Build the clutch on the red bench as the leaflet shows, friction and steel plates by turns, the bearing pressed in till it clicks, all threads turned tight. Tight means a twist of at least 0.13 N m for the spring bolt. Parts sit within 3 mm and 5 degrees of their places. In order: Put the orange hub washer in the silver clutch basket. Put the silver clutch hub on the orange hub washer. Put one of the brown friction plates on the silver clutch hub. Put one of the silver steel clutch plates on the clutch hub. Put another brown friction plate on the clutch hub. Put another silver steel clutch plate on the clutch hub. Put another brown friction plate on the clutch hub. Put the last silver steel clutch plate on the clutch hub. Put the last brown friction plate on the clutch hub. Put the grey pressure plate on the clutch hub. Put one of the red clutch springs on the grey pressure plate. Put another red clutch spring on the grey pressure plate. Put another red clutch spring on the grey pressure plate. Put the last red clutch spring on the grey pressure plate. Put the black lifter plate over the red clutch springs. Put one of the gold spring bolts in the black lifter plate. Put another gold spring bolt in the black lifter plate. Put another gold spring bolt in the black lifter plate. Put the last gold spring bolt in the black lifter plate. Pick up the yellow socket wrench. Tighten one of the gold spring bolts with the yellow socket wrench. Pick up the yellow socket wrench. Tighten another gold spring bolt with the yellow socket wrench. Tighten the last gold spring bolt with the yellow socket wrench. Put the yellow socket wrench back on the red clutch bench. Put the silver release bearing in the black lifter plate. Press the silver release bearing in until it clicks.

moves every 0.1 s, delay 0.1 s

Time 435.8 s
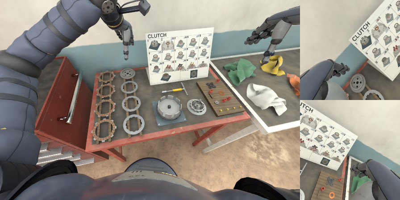C555 R592552341500600500508500600096t515488623i521606624m504606625r487607622l472604602e623502242 L476566365500600500492500400096t515512623i521394624m504394625r487393622l472396602e405551314

hold
R500498500 L500498500
R500493500e500493500 L500493500e500493500
R500485500e500485500 L500486500e500485500
R500479499e500479500 L500479499e500480500
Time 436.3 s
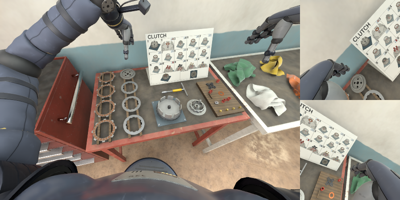C555 R592551341500600500508500600096t515488623i521606624m504606625r487607622l472604602e623503242 L476565365500600500492500400096t515512623i521394624m504394625r487393622l472396602e405551314

R499475499e500477500 L499474499e501477500
R499472500e499476500 L500472500e501475501
R500475500e499477500 L500475500e501476500
R500478500e500479500 L500479500e500478500
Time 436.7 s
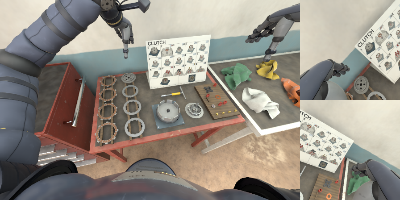C555 R592550341500600500508500600096t515488623i521606624m504606625r487607622l472604602e622502242 L476564365500600500492500400096t515512623i521394624m504394625r487393622l472396602e406550315

R500480500e500479500 L500480500e499479500
R500480500e500479500 L500480500e500480500
R500479500e500479500 L500479500e500479500
R500479500e500479500 L500479499e500479500
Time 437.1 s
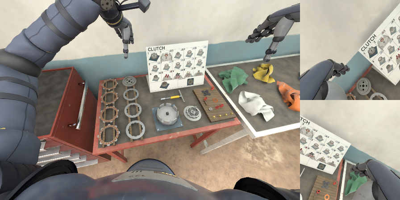C555 R592550341500600500508500600096t515488623i521606624m504606625r487607622l472604602e622502242 L476564365500600500492500400096t515512623i521394624m504394625r487393622l472396602e405550315

R500479500e500479500 L500479500e500479500
R500479499e500479500 L500479500e500480500
R500481500e501480500 L500481500e499480500
R500487500e501482500 L500487499e498483499
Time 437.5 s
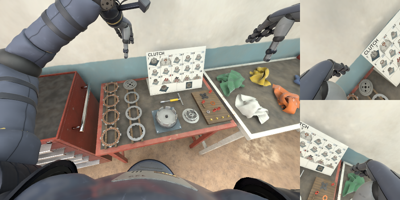C555 R592550341500600500508500600096t515488623i521606624m504606625r487607622l472604602e622502242 L476564365500600500492500400096t515512623i521394624m504394625r487393622l472396602e405550315

R500494500e501490500 L500494500
hold
hold
L500499500
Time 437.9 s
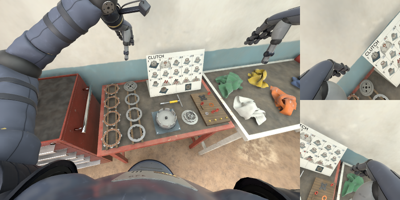C555 R592552341500600500508500600096t515488623i521606624m504606625r487607622l472604602e623502242 L476566365500600500492500400096t515512623i521394624m504394625r487393622l472396602e405550314

hold
hold
B500500504
B500500514
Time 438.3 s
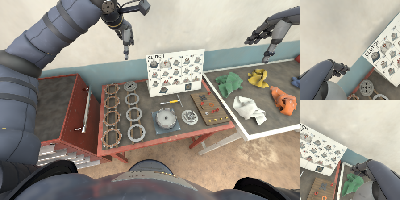C555 R592551341500600500508500600096t515488623i521606624m504606625r487607622l472604602e623502242 L476565365500600500492500400096t515512623i521394624m504394625r487393622l472396602e405550315

B500500527
L498500500 B500500538
R497499501 L497500500 B499500548
L497500500 B499500558
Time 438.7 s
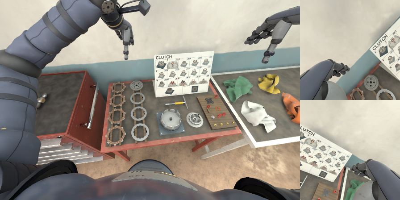C555 R592552341500600500508500600096t515488623i521606624m504606625r487607622l472604602e622502242 L476566365500600500492500400096t515512623i521394624m504394625r487393622l472396602e405550314

R498499500 B499500566
B499500572
R499500500 L499500500 B499500576
B500500579
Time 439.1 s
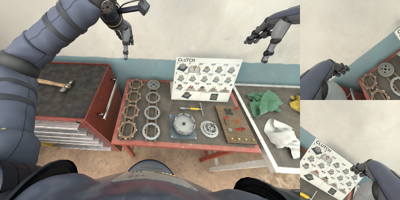C555 R592551341500600500508500600096t515488623i521606624m504606625r487607622l472604602e622502242 L476566365500600500492500400096t515512623i521394624m504394625r487393622l472396602e405550314

B500500579
B499500578
B499500576
B499500572
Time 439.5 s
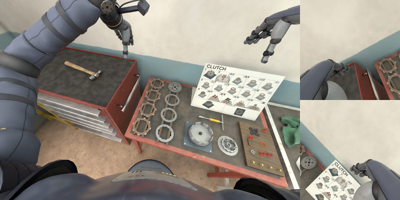C555 R592552341500600500508500600096t515488623i521606624m504606625r487607622l472604602e622502242 L476566365500600500492500400096t515512623i521394624m504394625r487393622l472396602e405550314

B499500565
B499500556
B500500547
B500500537
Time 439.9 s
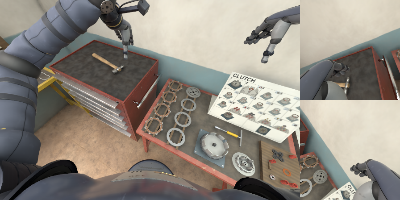C555 R592551341500600500508500600096t515488623i521606624m504606625r487607622l472604602e623502241 L476566365500600500492500400096t515512623i521394624m504394625r487393622l472396602e406550315

R502500499 L502499500 B500500526
B500500514
R502500498 L503499499 B497500501
L502500499 B488500488
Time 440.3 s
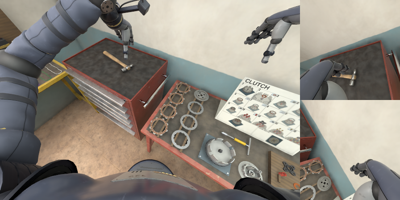C555 R592552340500600500508500600096t515488623i521606624m504606625r487607622l472604602e623502242 L476566365500600500492500400096t515512623i521394624m504394625r487393622l472396602e405550314

B475501474
L501498495 B462501462
R502496492 L502496493 B451502453
B443503446
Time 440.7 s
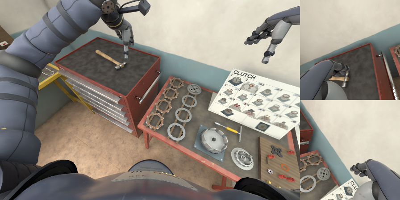C555 R592552340500600499508501600096t515488623i521606624m504606625r487607622l472604602e623502241 L476566365500600499492499400096t515512623i521394624m504394625r487393622l472396602e405550313

R500498496 B438503440
L500500499 B436503440
R498500500 B437503440
B441503443
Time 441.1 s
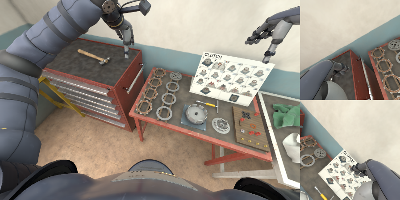C555 R592552340500600500508500600096t515488623i521606624m504606625r487607622l472604602e622503248 L477566365500600500492500400096t515512623i521394624m504394625r487393622l472396602e403550316

B447503449
B456502459
L498501503 B468501471
R498501505 B482501484
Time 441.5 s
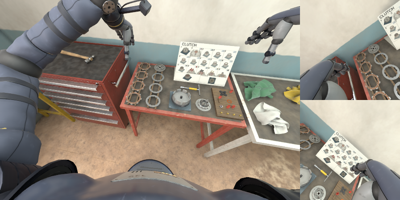C555 R592551340500600501508499600096t515488623i521606624m504606625r487607622l472604602e622503243 L477565366500600500492500400096t515512623i521394624m504394625r487393622l472396602e405550316

R497502507 L496503506 B496500493
B511500492
B526500484
B539500473
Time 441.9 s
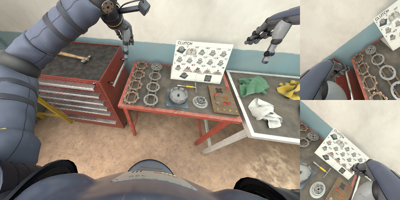C555 R592551341500600500508500600096t515488623i521606624m504606625r487607622l472604602e624502243 L476565366500600500492500400096t515512623i521394624m504394625r487393622l472396602e406551316

R503502504 L504501504 B550499465
R503502503 B557498460
B560498459
B559498461
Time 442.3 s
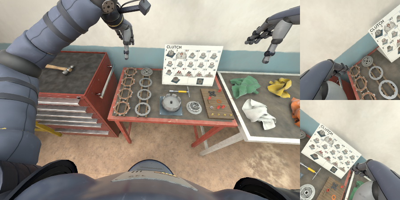C555 R592552340500600500508500600096t515488623i521606624m504606625r487607622l472604602e623502242 L476565365500600500492500400096t515512623i521394624m504394625r487393622l472396602e405550314

B555498464
B546499470
B534499478
B520500487
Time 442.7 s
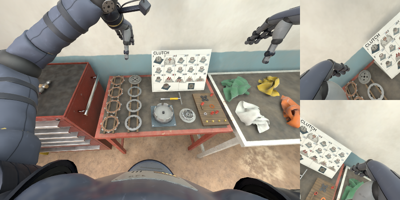C555 R592552340500600499508501600096t515488623i521606624m504606625r487607622l472604602e623502240 L476566365500600499492499400096t515512623i521394624m504394625r487393622l472396602e405550313

R498497495 L498498494
hold
hold
hold
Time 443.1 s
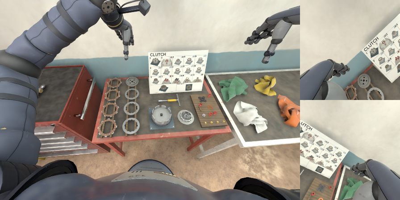C555 R592551341500600500508500600096t515488623i521606624m504606625r487607622l472604602e623502243 L476565365500600500492500400096t515512623i521394624m504394625r487393622l472396602e405550315

hold
hold
hold
hold
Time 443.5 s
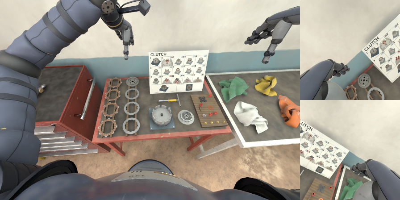C555 R592552340500600500508500600096t515488623i521606624m504606625r487607622l472604602e622502241 L476566365500600500492500400096t515512623i521394624m504394625r487393622l472396602e405550314

hold
Li499500500m500505500r500501500
Li497500500m500529496r500518501l500505503
Li496500500m501553477r501548490l503533506
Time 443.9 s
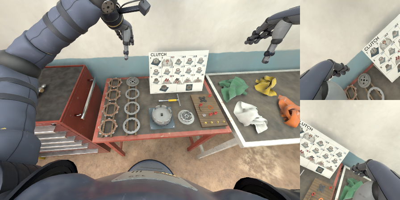C555 R592551340500600500508500600096t515488623i521606624m504606625r487607622l472604602e623502242 L476566365500600500492500400096t515512623i520394624m504404625r488398622l472397603e405550314

Li496500500m502552460r502562461l507560489
Li497500500m502530456r502543450l507556460
Lm501510472r501516459l502528455
Lm500501489r501502484
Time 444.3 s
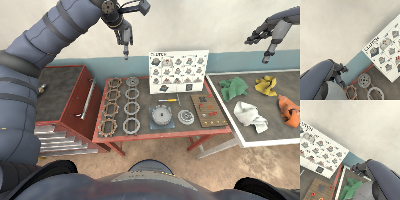C555 R592551340500600500508500600096t515488623i521606624m504606625r487607622l472604602e623502242 L476566365500600500492500400071t515512623i516395624m506456577r490460573l478462571e405550315

Lm500500497r500500497l501500492
Lr500500498l501500498
Ri499500500m500495500r500499500 Lr500500498l501500498
Ri497500500m500471496r500482501l500495503 Lr500500498
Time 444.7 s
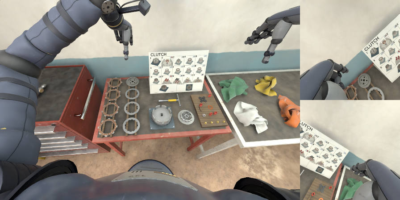C555 R592551340500600500508500600096t515488623i521606624m504605625r487606622l472604602e623502242 L476566365500600500492500400071t515512623i515396624m506456575r490460568l479461562e405550314

Ri495500500m501447477r501452490l503467506 Lr500500498l500500498
Rm502448460r502438461l507440489
Ri497500500m502470456r502458450l507444460
Rr501484463l502472455
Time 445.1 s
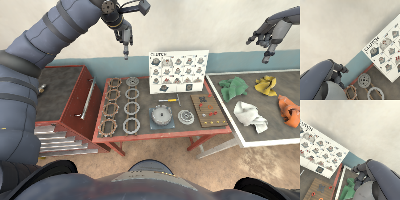C555 R592551340500600500508500600072t515488623i516605624m506544581r489541578l478538579e623502242 L476566365500600500492500400071t515512623i515396624m506456574r490460567l479461560e405550314

Rm500499489r501498481
Rm500499497l500502491
Rr500500495l501500496
R502500500
